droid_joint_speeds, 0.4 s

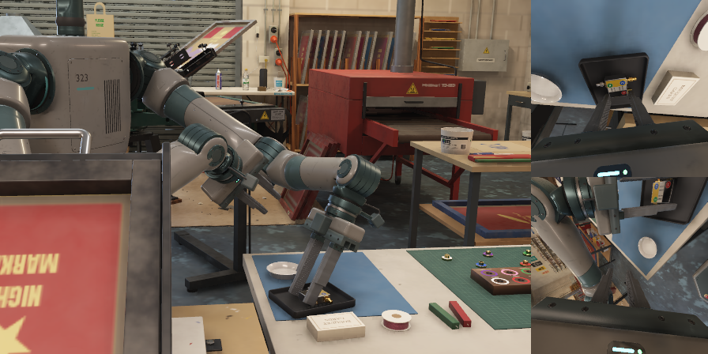R joints 48 34 -48 117 -99 62 101, 555 18 182, 12 83 -55, -54 -41 -73, 30. L joints 60 1 -47 53 69 -98 -85, 671 -56 23, -27 -38 -88, 82 -57 0, 42. Torso joints 756. Camera 1078 -1106 502, -42 88 -21, 90 43 2

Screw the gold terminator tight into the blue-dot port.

[0.00, 0.00, 0.00, 0.00, 0.00, 0.00, 0.00, 0.76, 0.02, 0.01, 0.01, 0.03, 0.01, -0.04, 0.03, 0.57, 0.000]
